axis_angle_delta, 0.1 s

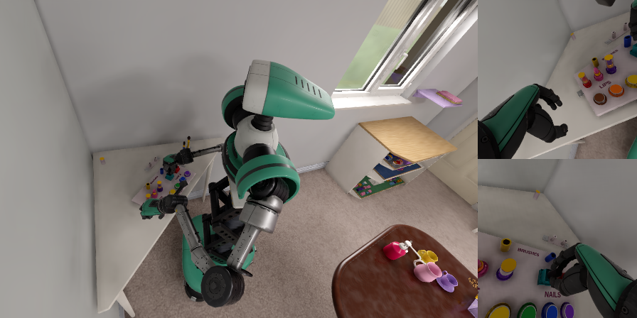R 324 -215 71, 0 1 -100, 63 -77 0, 13, tips 14 34 124, 24 60 126, 6 62 125, -10 40 65, -21 39 59. L 375 74 122, 0 0 -100, -90 43 0, 38, tips 15 -21 125, 24 -73 126, 6 -73 126, -10 -40 66, -21 -39 60. Base. Camera 292 571 1019, -28 -66 -70, -96 16 23

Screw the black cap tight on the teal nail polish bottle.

right position: 0.0 0.0 0.0; rotation: 0.00 0.00 -1.00 14.0; gripper: 0.9; thumb: 0.0 -0.2 0.1; index: 0.0 0.0 0.1; middle: 0.0 0.1 0.1; ring: 0.0 0.0 0.0; little: 0.0 -0.1 0.1
left position: 0.0 0.0 0.0; gripper: 3.8; thumb: 0.0 0.0 0.0; index: 0.0 0.0 0.0; middle: 0.0 0.0 0.0; ring: 0.0 0.0 0.0; little: 0.0 0.0 0.0
base: 0.0 0.0 0.0
